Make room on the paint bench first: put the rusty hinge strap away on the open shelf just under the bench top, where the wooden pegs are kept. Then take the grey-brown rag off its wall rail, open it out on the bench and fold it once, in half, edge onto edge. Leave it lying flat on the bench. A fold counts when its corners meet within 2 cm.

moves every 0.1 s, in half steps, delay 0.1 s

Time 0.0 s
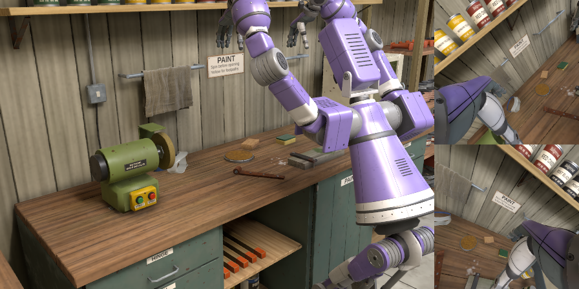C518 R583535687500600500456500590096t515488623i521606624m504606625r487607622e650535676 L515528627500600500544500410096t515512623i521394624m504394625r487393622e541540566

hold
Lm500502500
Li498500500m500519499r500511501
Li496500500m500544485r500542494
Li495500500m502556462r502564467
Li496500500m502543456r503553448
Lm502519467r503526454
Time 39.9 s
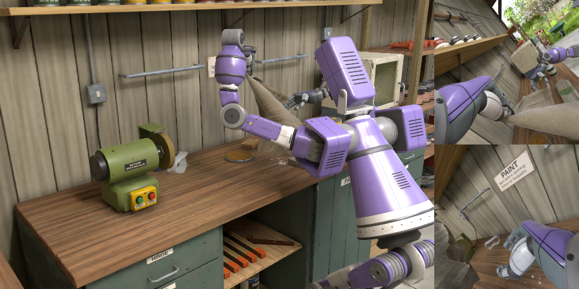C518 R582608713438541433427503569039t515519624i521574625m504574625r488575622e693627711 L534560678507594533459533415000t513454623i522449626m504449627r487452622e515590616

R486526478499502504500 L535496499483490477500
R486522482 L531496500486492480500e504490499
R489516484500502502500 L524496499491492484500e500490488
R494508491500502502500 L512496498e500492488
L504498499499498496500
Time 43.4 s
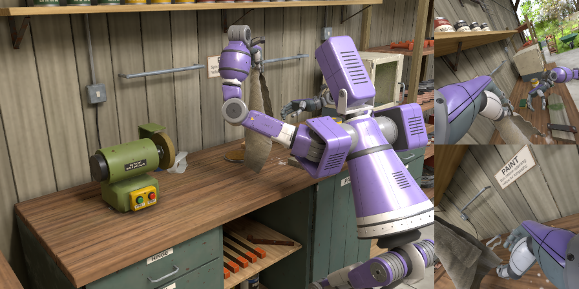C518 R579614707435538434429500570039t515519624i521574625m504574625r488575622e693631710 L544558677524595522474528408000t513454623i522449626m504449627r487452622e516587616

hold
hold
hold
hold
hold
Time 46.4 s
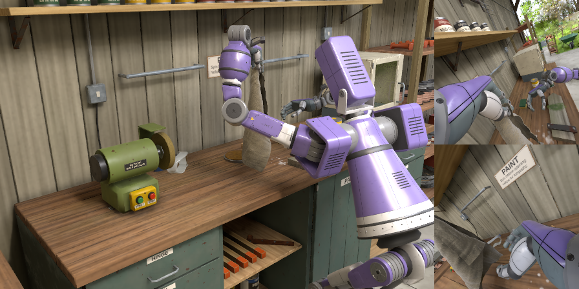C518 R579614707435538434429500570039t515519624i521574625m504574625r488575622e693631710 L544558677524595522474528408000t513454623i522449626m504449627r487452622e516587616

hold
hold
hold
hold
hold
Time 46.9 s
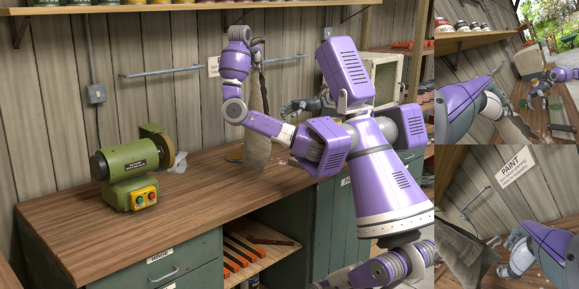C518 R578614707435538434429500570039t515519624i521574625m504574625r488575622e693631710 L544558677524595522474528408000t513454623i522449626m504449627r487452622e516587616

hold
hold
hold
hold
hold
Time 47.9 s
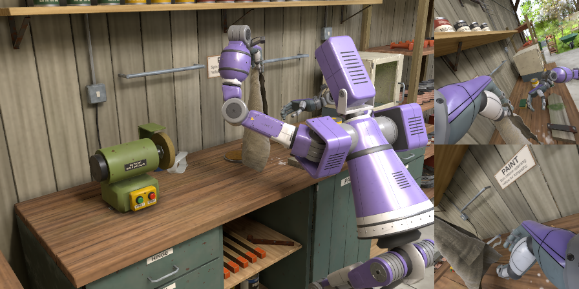C518 R578614707435538434429500570039t515519624i521574625m504574625r488575622e693631710 L544558677524595522474528408000t513454623i522449626m504449627r487452622e516587616

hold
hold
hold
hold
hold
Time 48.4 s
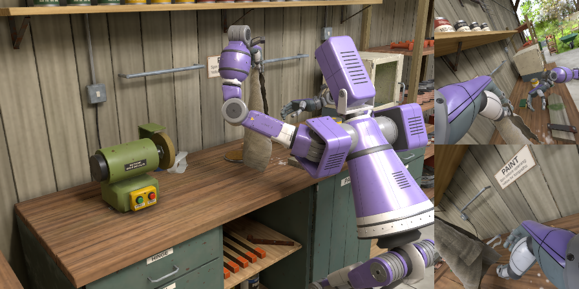C518 R578614707435538434429500570039t515519624i521574625m504574625r488575622e693631710 L544558677524595522474528408000t513454623i522449626m504449627r487452622e516587616

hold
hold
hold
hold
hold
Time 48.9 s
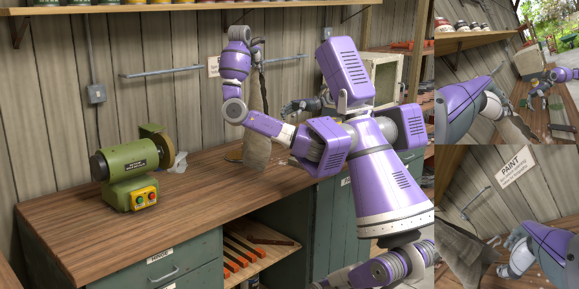C518 R579614707435538434429500570039t515519624i521574625m504574625r488575622e693631710 L544558677524595522474528408000t513454623i522449626m504449627r487452622e516587616

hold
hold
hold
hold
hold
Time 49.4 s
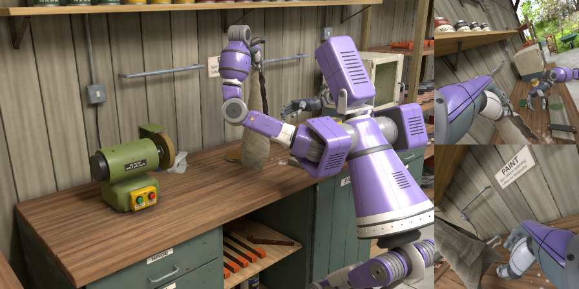C518 R578614707435538434429500570039t515519624i521574625m504574625r488575622e693631710 L544558677524595522474528408000t513454623i522449626m504449627r487452622e516587616

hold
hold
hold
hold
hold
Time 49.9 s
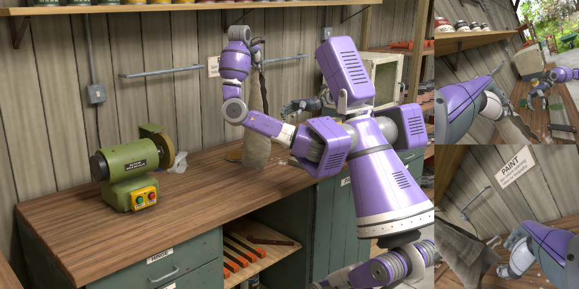C518 R579614707435538434429500570039t515519624i521574625m504574625r488575622e693631710 L544558677524595522474528408000t513454623i522449626m504449627r487452622e516587616

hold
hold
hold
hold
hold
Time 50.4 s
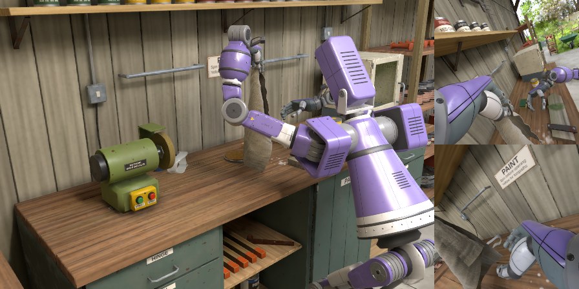C518 R578614707435538434429500570039t515519624i521574625m504574625r488575622e693631710 L544558677524595522474528408000t513454623i522449626m504449627r487452622e516587616

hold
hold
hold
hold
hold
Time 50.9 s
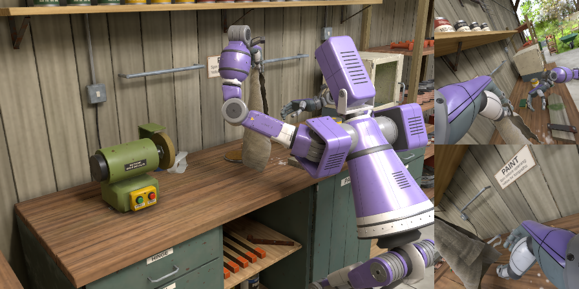C518 R578614707435538434429500570039t515519624i521574625m504574625r488575622e693631710 L544558677524595522474528408000t513454623i522449626m504449627r487452622e516587616

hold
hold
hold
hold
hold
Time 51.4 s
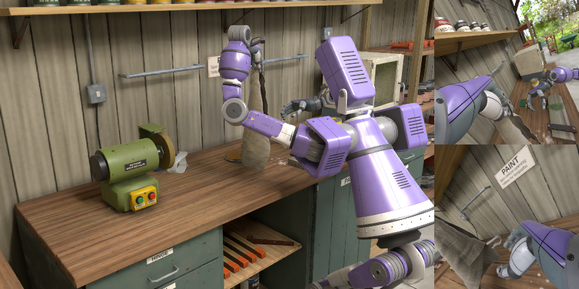C518 R578614707435538434429500570039t515519624i521574625m504574625r488575622e693631710 L544558677524595522474528408000t513454623i522449626m504449627r487452622e516587616

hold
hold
R496506503500506500500 L497512505498488498500
R493510504500510500500 L494524509498474498500
R491510504502514500500 L492530510497468496500
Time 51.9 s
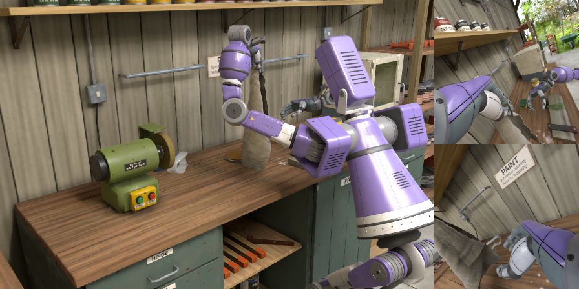C518 R578614708434538435430500571039t515519624i521574625m504574625r488575622e694631710 L544559677524595522477528407000t513454623i522449626m504449627r487452622e516587615

R489510504502514500500 L492528512497468496500
R487508507502514502500 L490526512497468496500
R485508505500514502500e496496501 L491526514498468498500
R480510504500514500500 L489526515498466498500
R478508504502514500500 L489524515499466496500
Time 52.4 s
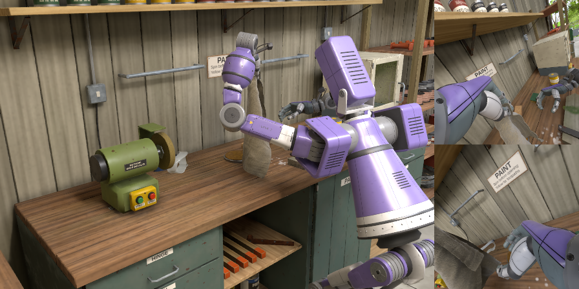C518 R575617709426538444439499579039t515519624i521574625m504574625r488575622e694631710 L541566681519595526505525403000t514454623i522449626m504449627r487452622e513591611

R476510505502514500500 L489524516499468496500
R476508505502514500500 L489522516499468496500
R474506503500512500500 L489522518499468496500
R472506504500514500500 L487522519499468496500
R468508504502514500500 L485520519500468498500
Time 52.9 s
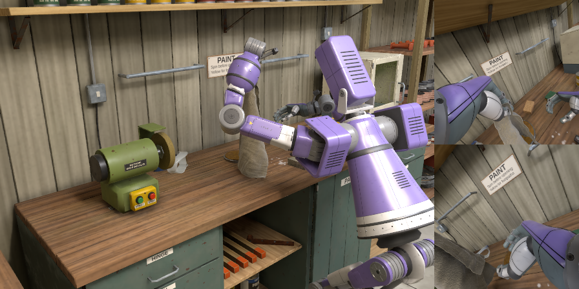C518 R568619711420539454449498586039t515519624i521574625m504574625r488575622e688632711 L538572685514594530534524409000t514454623i522448626m504450626r487452622e513592610

R466508503502514502500 L485520519500466498500
R464508503500514502500 L485518519499468496500m501514492
R464506501500512500500 L486516521499468496500
R462506502502512500500e458504502 L486516521499468496500
R464506503502512500500 L487514519500472498500e506490511
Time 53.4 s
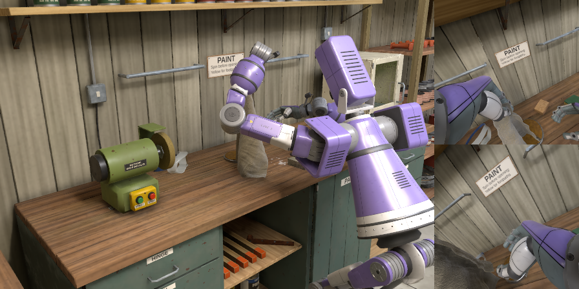C518 R559620712415539464460497591039t515519624i521574625m504574625r488575622e678636711 L534577690508594533560522423000t513454623i522449626m503451626r487452622e514592613

R478502500 L492508512502482498500
hold
R500500500
L500500500
hold
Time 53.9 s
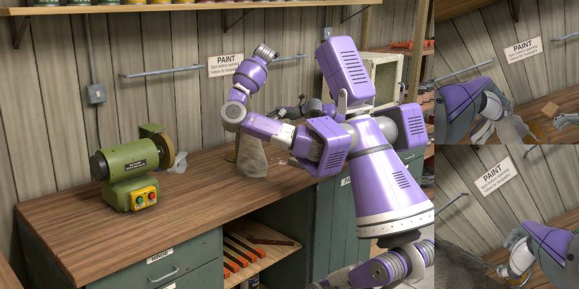C518 R554621712413539469465497593039t515519624i521574625m504574625r488575622e672636711 L532579693505594534570521432000t513454623i522449626m503451626r487452622e514591614

hold
hold
hold
hold
hold
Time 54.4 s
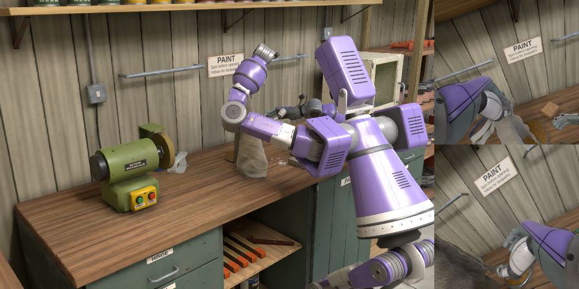C518 R554621712413539469465497593039t515519624i521574625m504574625r488575622e672636711 L532579693505594534570521432000t513454623i522449626m503451626r487452622e514591614

hold
hold
hold
hold
hold
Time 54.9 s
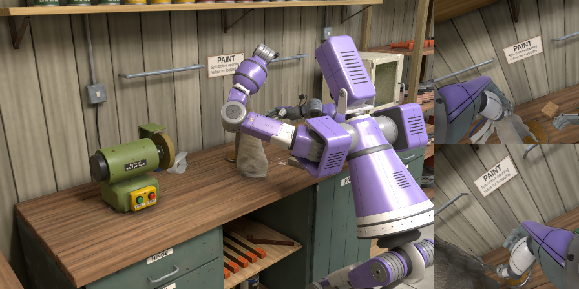C518 R554621712413539469465497593039t515519624i521574625m504574625r488575622e672636711 L532579693505594534570521432000t513454623i522449626m503451626r487452622e514591614

hold
hold
hold
hold
hold
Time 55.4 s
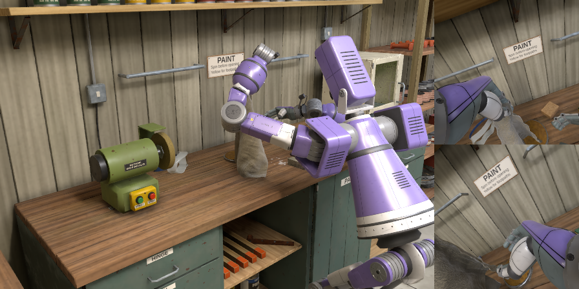C518 R554621712413539469465497593039t515519624i521574625m504574625r488575622e672636711 L532579693505594534570521432000t513454623i522449626m503451626r487452622e514591614

R497502496502502502500
R482516479511506504500
R462528463520508506500t500503500i500498500m500498500r500497500
R446532462522510508500t500505500i500496500m500496500r500495500
R442528473520508506500m500496500r500495500
